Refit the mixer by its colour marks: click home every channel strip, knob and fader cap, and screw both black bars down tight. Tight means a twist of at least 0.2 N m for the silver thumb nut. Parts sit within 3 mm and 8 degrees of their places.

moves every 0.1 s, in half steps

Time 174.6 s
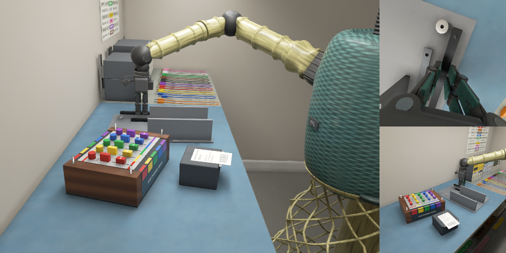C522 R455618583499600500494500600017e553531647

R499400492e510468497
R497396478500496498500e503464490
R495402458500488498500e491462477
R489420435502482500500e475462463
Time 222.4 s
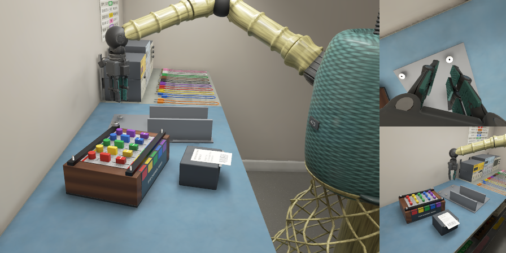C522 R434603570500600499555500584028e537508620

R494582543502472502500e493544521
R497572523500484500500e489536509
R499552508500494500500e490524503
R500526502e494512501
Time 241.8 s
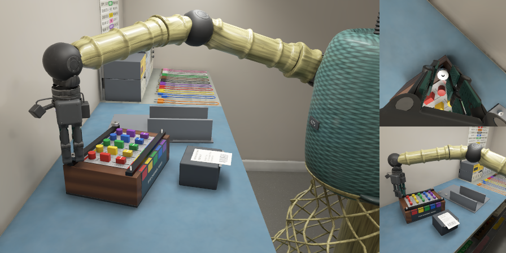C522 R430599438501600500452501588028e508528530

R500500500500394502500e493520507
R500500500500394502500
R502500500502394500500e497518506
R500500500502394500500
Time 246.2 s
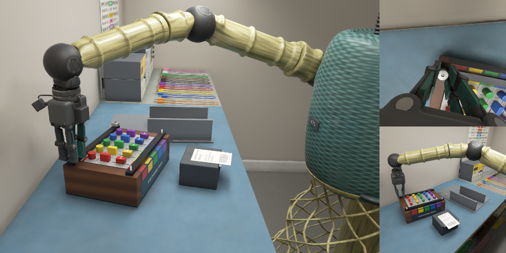C522 R430599438500600500542500591020e509524528

R500500500498606500500e507482493
R500500500498604500500
R500500500498604500500e509480491
R500500500498606500500
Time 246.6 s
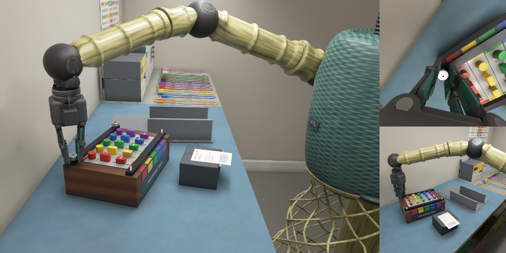C522 R430599438500600500594500534020e511520525

R500500500500606500500e511482489
R500500500500604500500
R500500500500604500500
R500498500500576500500e509486489
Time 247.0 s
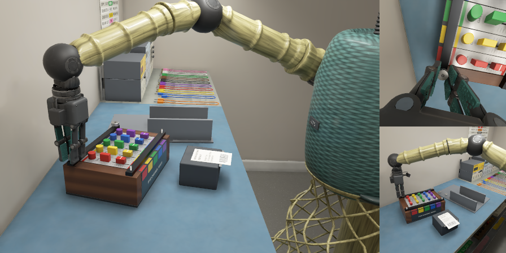C522 R430599438500600500594500467020e514516521

R500498500500532500500
hold
hold
R500498500500456500510
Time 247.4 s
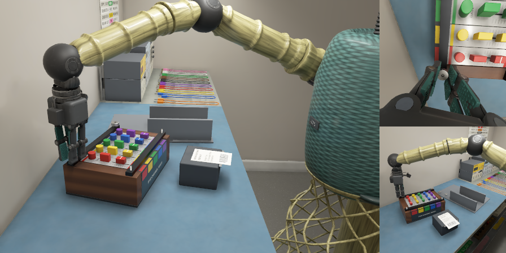C522 R430599438500600500590500457021e514515521

R500498500500414500508e490516515
R500500500500396500500
R500502500500396500500e488522518
R502502500500394502500
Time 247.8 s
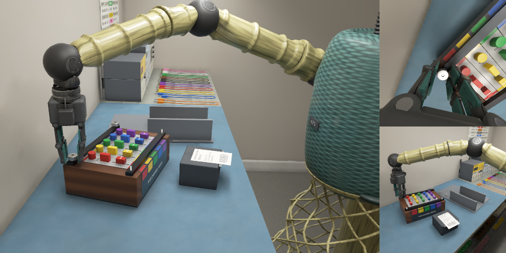C522 R430599438500600500595500531028e512519524

R502500500500396502500e488520516
R502498500502396500500
R500500500502396500500e491522511
R500500498500396500500
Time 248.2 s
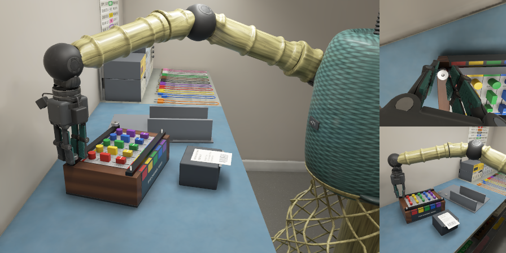C522 R430599438500600500546500589028e510523527

R500500500500396500500e491522511
R500500500500396500500
R500500500500396500500e493518509
R502500500502396500500
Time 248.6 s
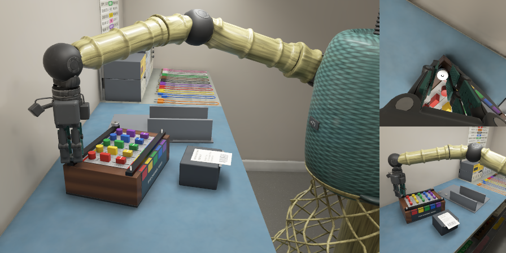C522 R430599438500600499470501595028e508527529

R502500500502396500500e495520507
R500500498500396500500
R500500500500396500500e493520505
R500500500500396500500
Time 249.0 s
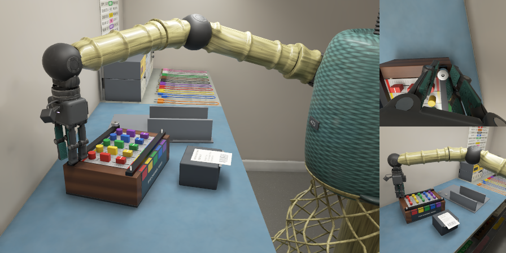C522 R431599438501600500412501547028e507531530

R500500500500396502500e495516507
R500498500500396502500
R502500500500396500500e495516505
R502500500500396500500
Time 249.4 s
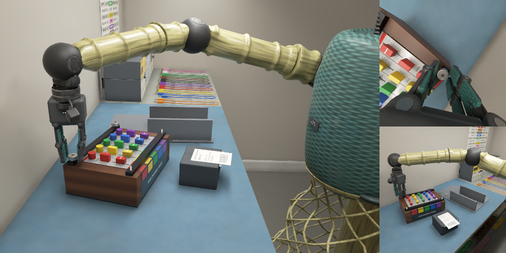C522 R430599438500600500402500481028e506534532

R500502500500394500500e494518503
R500500500500396502500
R502500498500396502500e496512503
R502498500502396500500
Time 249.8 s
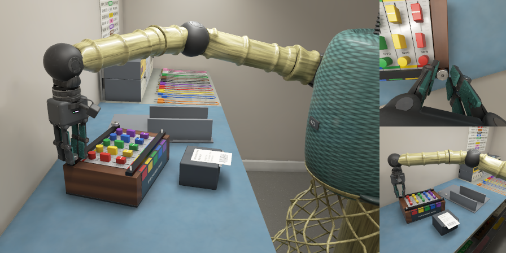C522 R431599438500600500452500412028e505537533

R500500500502396500500e498514500
R500500498500396500500
R500500500500402500500e499512506
R500498500500440500500
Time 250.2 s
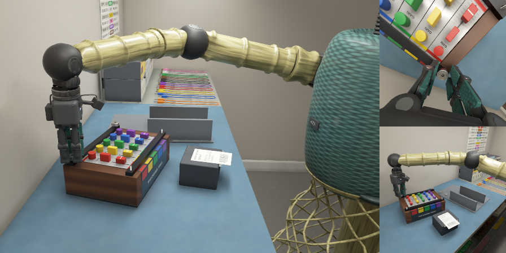C522 R430599438500600500522500402028e505539533

R500500500500478500500
hold
hold
R502500500500544500472
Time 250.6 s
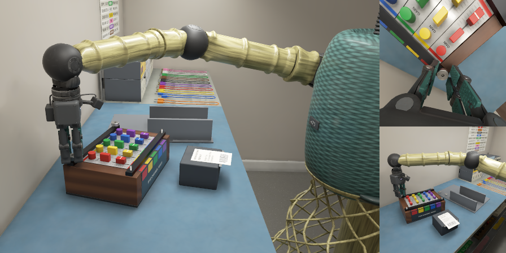C522 R430599438500600500523500403028e505540533

R502500500500588500500e502492500
R502498500500604500500
R500498500500604500500e504490499
R500498500500606500500
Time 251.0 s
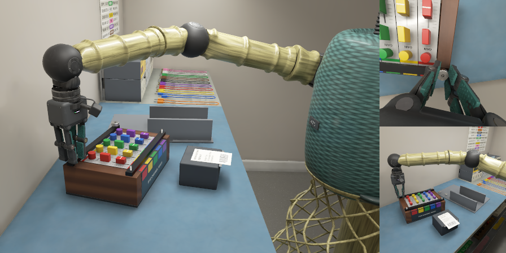C522 R430599438500600500449500414020e505538532

R500498500500604500500e504488497
R502498500500604500500
R502498500500604500500e504488497
R502498500500604500500
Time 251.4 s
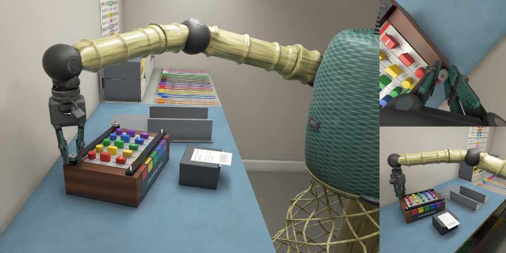C522 R430599438500600500406501466020e506535532

R500498500498606500500e502488498
R500498500498606500500
R500498500500604500500e506484497
R500498500500604500500
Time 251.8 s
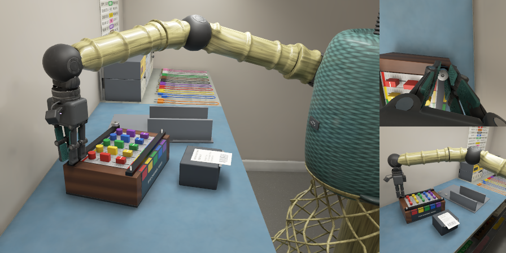C522 R430600438500600500409500542020e507532531

R502498500500604500500e504486497
R500498500500606500500
R500496500498606500500e506482497
R500496500498606500500
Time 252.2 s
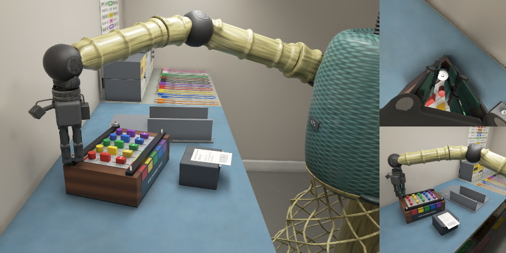C522 R430600438500600500474500597020e508528529

R500496500500604500500e507484495
R500496500500604500500
R500496500498606500500e507480495
R500496500498606500500
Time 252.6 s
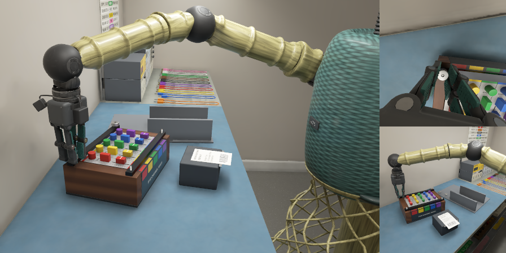C522 R430600438500600500550500587020e509524528

R500496500498606500500e509478491
R500496500498604500500
R500496500498598500500e507482491
R500496500500564500500
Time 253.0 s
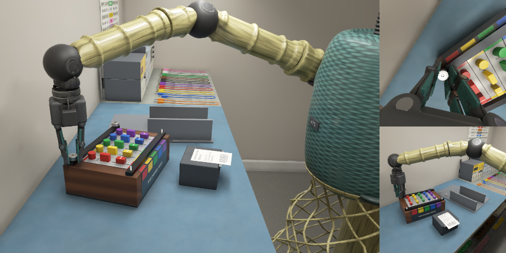C522 R430600438500600500594500533020e511520525

hold
hold
hold
R500496500500502502510
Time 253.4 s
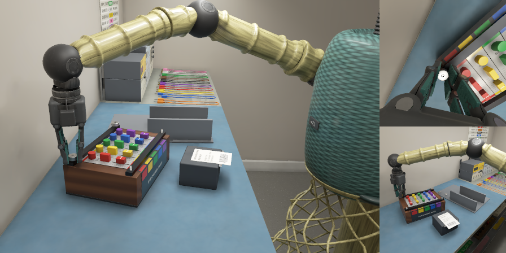C522 R430600438500600500596500529021e511520525

R500496500500502502509
R502498500500502500500
hold
R500486500
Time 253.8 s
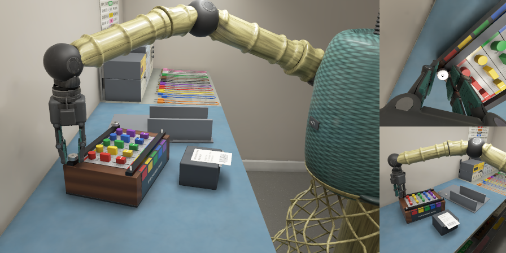C522 R430599438500600500596500528029e511519525

R500456500500498500500
R504438512500476500500e506476517
R510444531500438500500e500478546
R512468549500410500500e494486565
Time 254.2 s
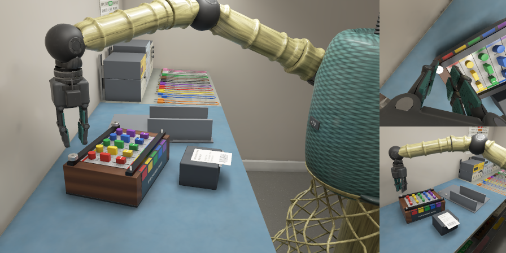C522 R432588443499600500583501556029e512515529

R511486555500398500500e493494570
R513496551502396500500e493504570
R515500551502396500500e493508568
R515502553502396500500e495508567
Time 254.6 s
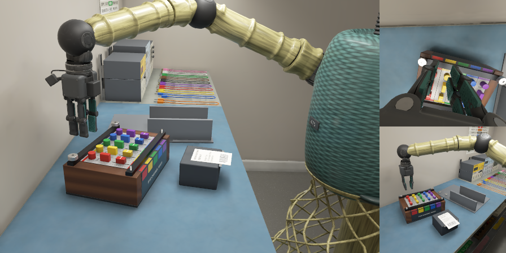C522 R435587454499600500520500598029e511515544

R513500553502396500500e495512567
R513500553502396498500e496514565
R515502551502396498500e498516563
R515502551500394500500e498518563
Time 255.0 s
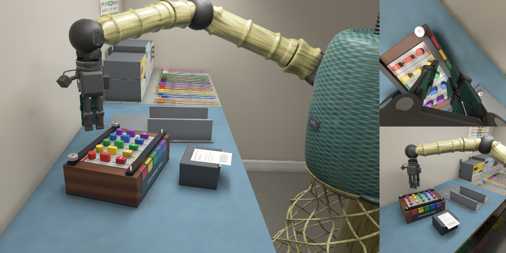C522 R437587465500600500445500584029e510517559

R513502553500394500500e500520564
R513502555502396500500e502518560
R513504553502394500500e504518558
R515504551502394500500e506520558
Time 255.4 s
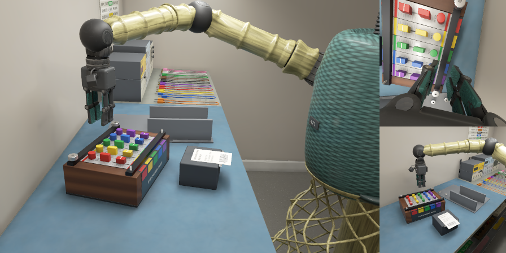C522 R440588477499600500402499520029e511521573

R515504551500396500500e506522558
R513504553502396500500e507522556
R513506553502394500500e507522554
R513510551502396500500e509524553
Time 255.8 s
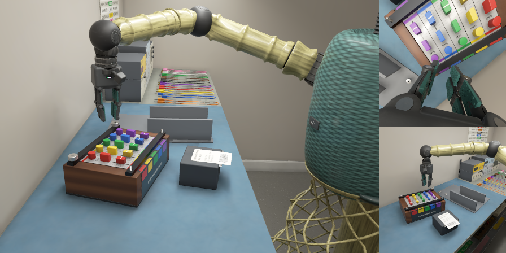C522 R443589488499600500417499444029e512526585

R514510549500400498500e511524553
R512514543500412498500e507524541
R508518533500432500500e506520533
R507518519502458500500e505512520
